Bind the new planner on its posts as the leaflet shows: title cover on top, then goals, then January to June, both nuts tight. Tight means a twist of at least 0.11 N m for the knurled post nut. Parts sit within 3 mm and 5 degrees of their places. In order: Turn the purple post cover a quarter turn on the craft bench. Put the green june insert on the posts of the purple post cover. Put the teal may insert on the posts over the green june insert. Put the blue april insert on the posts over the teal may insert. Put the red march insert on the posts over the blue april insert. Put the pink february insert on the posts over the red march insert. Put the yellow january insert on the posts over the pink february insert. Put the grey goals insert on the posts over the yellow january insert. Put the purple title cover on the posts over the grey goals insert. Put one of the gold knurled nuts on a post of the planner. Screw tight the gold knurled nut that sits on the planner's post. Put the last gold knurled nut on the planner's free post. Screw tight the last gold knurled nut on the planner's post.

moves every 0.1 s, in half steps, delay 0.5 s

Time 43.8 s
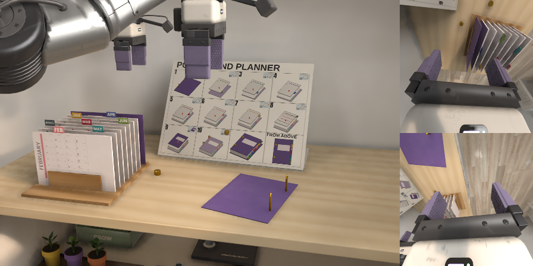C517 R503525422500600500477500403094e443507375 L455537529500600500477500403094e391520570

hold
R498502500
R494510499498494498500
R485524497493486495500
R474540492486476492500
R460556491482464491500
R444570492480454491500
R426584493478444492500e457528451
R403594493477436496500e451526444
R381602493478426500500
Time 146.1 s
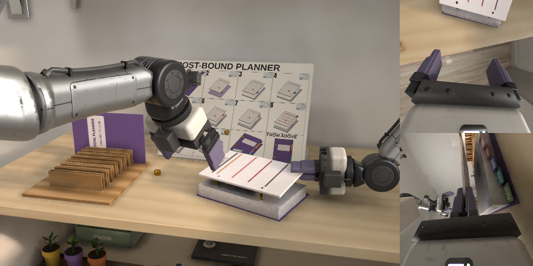C517 R551587468402505522507599510004e635513457 L498565430530585544582500443094e432516348

R498504498498500500500
R495508497
R495508497500502500500
R498506498
R502506500
R502504502
R503502504
hold
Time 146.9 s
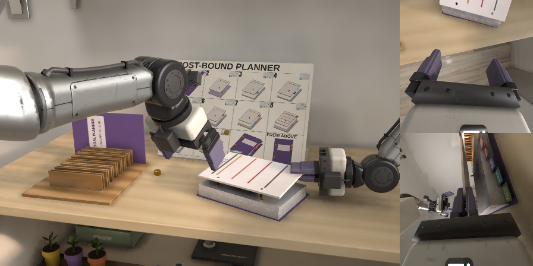C517 R551588468402505521507599509004e634513457 L498565430530585544582500443094e432516348

R500504502
R500506500
R500506498502502498500
R500504498505500495500
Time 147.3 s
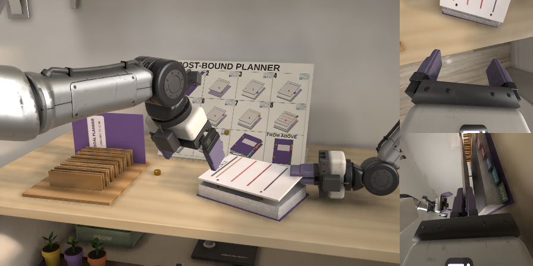C517 R551589468403505522508599510004e634514457 L498565430530585544582500443094e432516348

R498500500509500494500
R498494500511500494500
hold
hold
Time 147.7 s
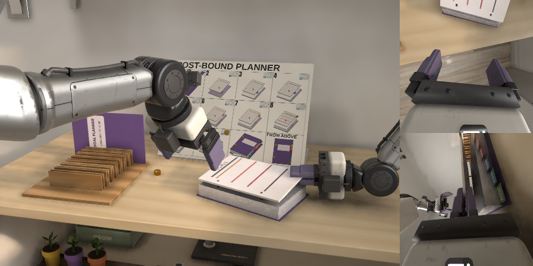C517 R551590468403505522507599510004e633515457 L498565430530585544582500443094e432516348

hold
R498500500500500500514
R498500500500500500509
hold
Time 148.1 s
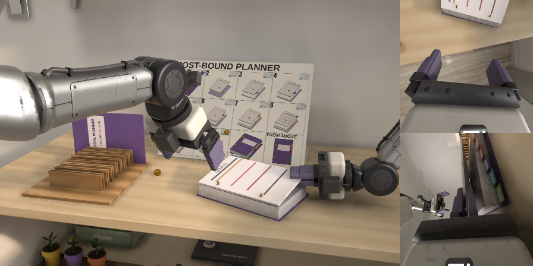C517 R551590468403508522512598515004e634514456 L498565430530585544582500443094e432516348

hold
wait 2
R510500500
R524500498
R546494496502500500500
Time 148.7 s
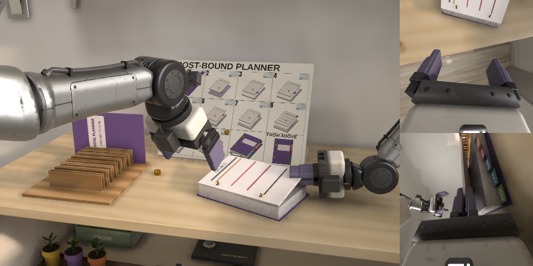C517 R550590468403509522513598516006e634514456 L498565430530585544582500443094e432516348

R564484495504500497500
R551462499511496494500
R512432508523494490500
R467422520532492486500
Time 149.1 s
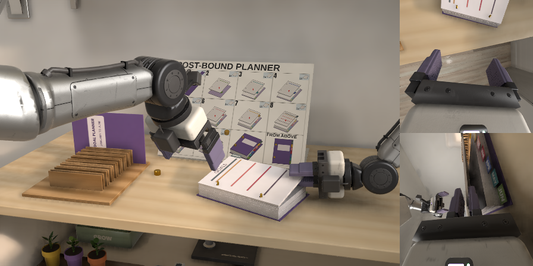C517 R551590468403508522512598516013e634514456 L498565430530585544582500443094e432516348

R435434532534490486500
R414454542534490486500
R405464549534492486500
R403470550532492486500
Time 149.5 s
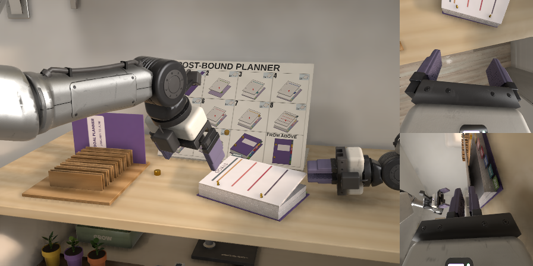C517 R561586467403510522514597519013e640507456 L498565430530585544582500443094e432516348

R403472550532492486500
R402472552532492486500
R401472550532492484500
R403474550532490484500
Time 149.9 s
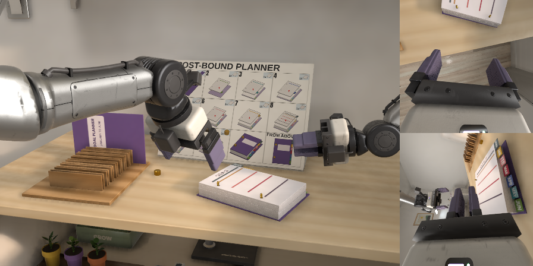C517 R550573473403515519522588542013e644501459 L498565430530585544582500443094e432516348

R404474552530492485500
R404472552530492487500
R403472550532492486500
R405472549532492484500
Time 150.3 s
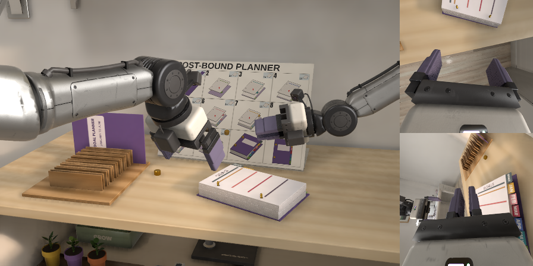C517 R530567484404521517527574562013e638508462 L498565430530585544582500443094e432516348

R404472552532492484500
R403480550532492484500
R405490549532492486500
R408506545532492486500
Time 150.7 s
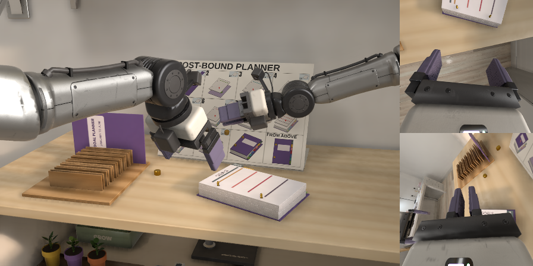C517 R510562494405528517530555578013e627517470 L498565430530585544582500443094e432516348

R414520544530492487500
R423532538526492487500
R438536529522494488500
R455532520517496491500
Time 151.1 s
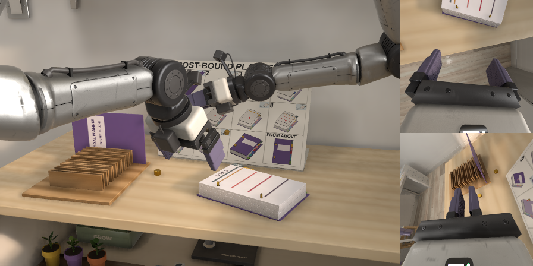C517 R490556505408534518530532590013e611523482 L498565430530585544582500443094e432516348

R472522513511498494500
R485512509506498497500
hold
hold
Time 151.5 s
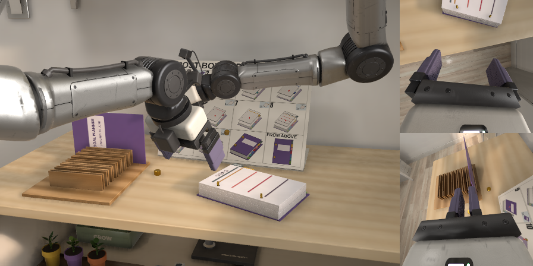C517 R472560514410538521526510596013e593526492 L498565430530585544582500443094e432516348

hold
hold
hold
hold
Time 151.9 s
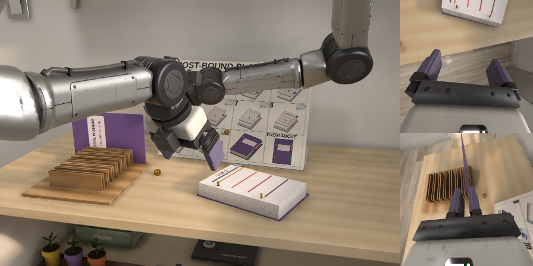C517 R466565517411541522524500597013e585527494 L498565430530585544582500443094e432516348

hold
R491514504
R477526508
R463532511
R457530512
R463524511
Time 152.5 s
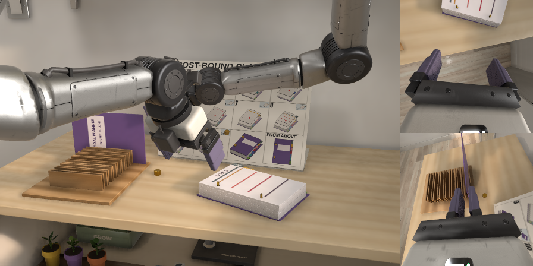C517 R466565517411541522524500597013e585527495 L498565430530585544582500443094e432516348

R473514507
R486506502
R496502501
hold
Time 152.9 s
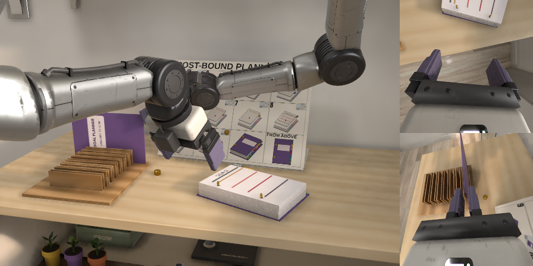C517 R461569519411541522524500597013e580528495 L498565430530585544582500443094e432516348

R502500500500500500487
hold
hold
hold
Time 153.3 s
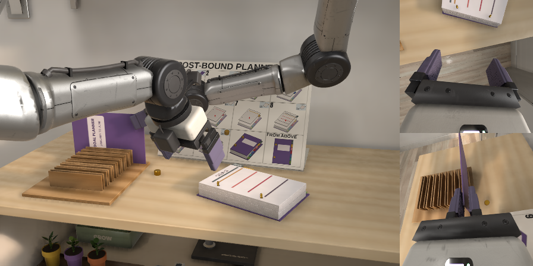C517 R455572520411540522524500597013e573529495 L498565430530585544582500443094e432516348

hold
hold
hold
hold
R508486501
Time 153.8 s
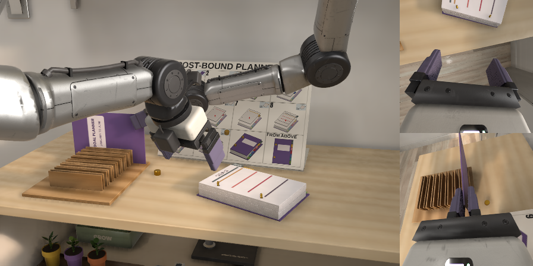C517 R456572520411541522524500597006e573529495 L498565430530585544582500443094e432516348

R516468497
R530448495
R545440488502502500500
R571450479502504500500e581490490
R594468469500506502500
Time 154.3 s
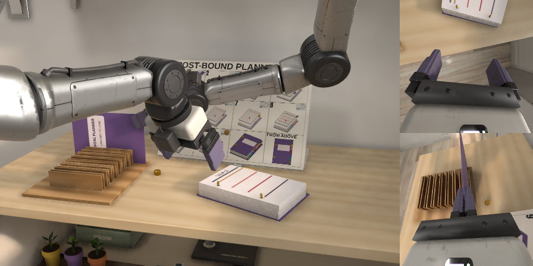C517 R456572520411541521524500597002e573529495 L498565430530585544582500443094e432516348

R607482461496510503500
R606488455491512506500
R603490451485516509500
R603492449480518512500
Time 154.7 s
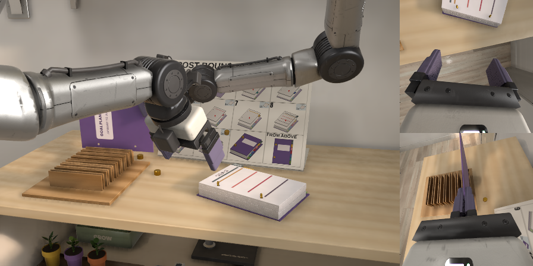C517 R463562518412541522524500597002e581527496 L498565430530585544582500443094e432516348

R602496447476520512500
R598500448472518515500
R583510453471514517500
R570522457467510518500
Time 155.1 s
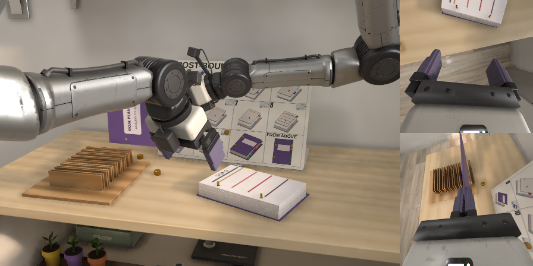C517 R484558510413540527531504595002e602526486 L498565430530585544582500443094e432517348

R557528464465506520500
R553530464465504520500
R553530466467504520500
R555530464467504520500
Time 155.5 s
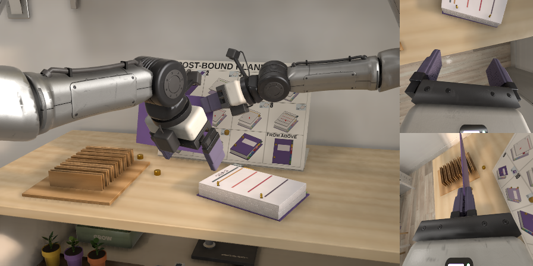C517 R505557499413538531542524588002e620524466 L498565430530585544582500443094e432517348

R553530464465504520500
R553528464465504520500
R553528466465504520500
R553528464465504520500
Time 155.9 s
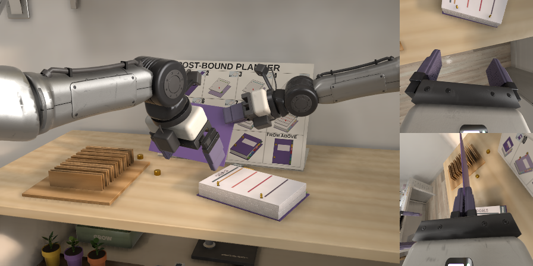C517 R517563491409532527540550577002e630518456 L498565430530585544582500443094e432517348

R553530464465504518500
R553530464465504518500
R553528466467504520500e506492491
R553528468467506520500e504498489
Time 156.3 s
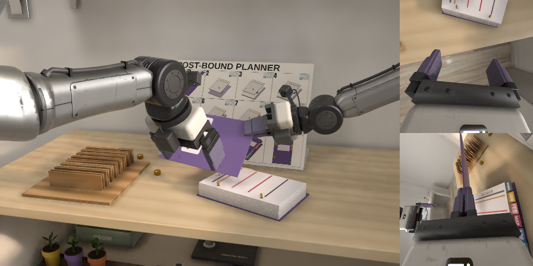C517 R527569484406524523533572561002e636513453 L498565430530585544582500443094e432517348

R551528467467504520500
R549530469467504518500
R542532474472504515500
R531536478480502512500
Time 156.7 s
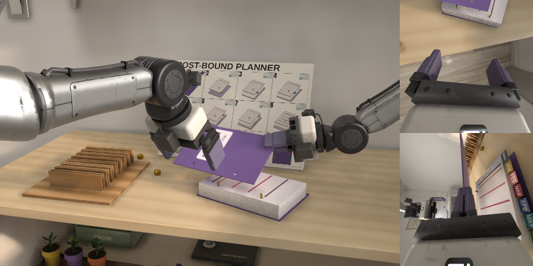C517 R538575476404516521524589539002e639509453 L498565430530585544582500443094e432517348

R514530487489502508500
R506520497
R500512502
R500508502
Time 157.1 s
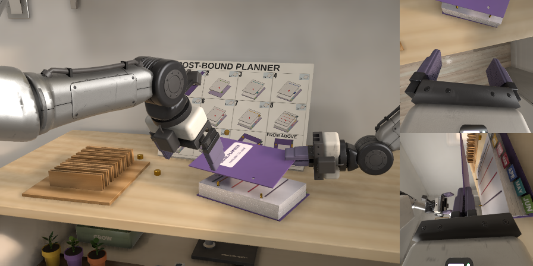C517 R549581470403508521512598517002e639509452 L498565431530585544582500443094e432517348

hold
R500502500
hold
hold
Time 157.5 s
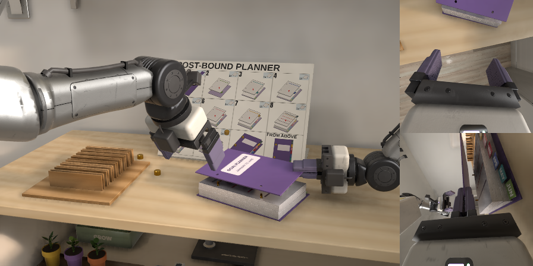C517 R552586468403505522507599510002e636512451 L498565430530585544582500443094e432517348

hold
hold
hold
R499506496
R499510494
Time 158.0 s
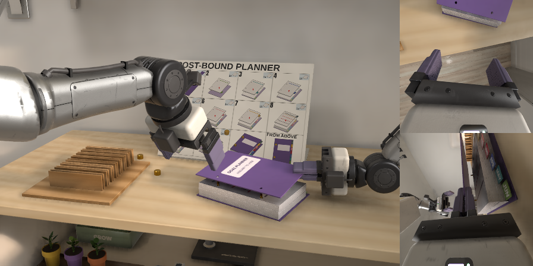C517 R552587468403505522507599510002e636513451 L498565430530585544582500443094e432517348

R499510496
R500508500
R502506502
R502504502
R502502502
R503502504
R500504502
